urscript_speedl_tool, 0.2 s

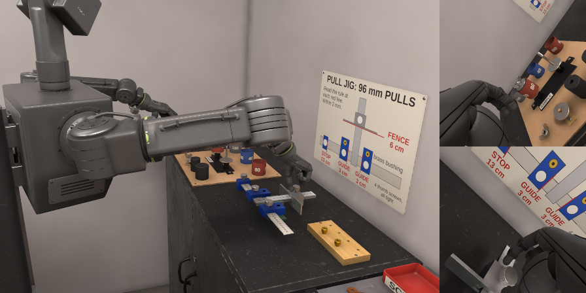R 234 471 1018, 0 100 -1, 95 1 30, 14, tips 5 21 105, 21 56 106, 6 38 58, -8 34 53, -17 34 47. L -196 400 1389, 19 94 28, -94 26 -23, 53, tips 12 -6 105, 20 -72 105, 5 -72 106, -8 -34 56, -18 -33 50. Base. Camera 561, 1 33 95, 100 -2 0

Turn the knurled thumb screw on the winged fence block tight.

speedl(in_tool([0.000, 0.000, 0.000, 0.00, 0.00, 0.00]), a=5) # right
rq_move(246) # right
set_thumb([0.000, 0.024, 0.001]) # right
set_index([0.005, -0.023, -0.002]) # right
set_middle([0.000, 0.000, 0.000]) # right
set_ring([0.000, 0.000, 0.000]) # right
set_little([0.000, 0.000, 0.000]) # right
speedl(in_tool([0.000, 0.000, 0.000, 0.00, 0.00, 0.00]), a=5) # left
rq_move(86) # left
set_thumb([0.000, 0.000, 0.000]) # left
set_index([0.000, 0.000, 0.000]) # left
set_middle([0.000, 0.000, 0.000]) # left
set_ring([0.000, 0.000, 0.000]) # left
set_little([0.000, 0.000, 0.000]) # left
set_base([0.000, 0.000, 0.00])
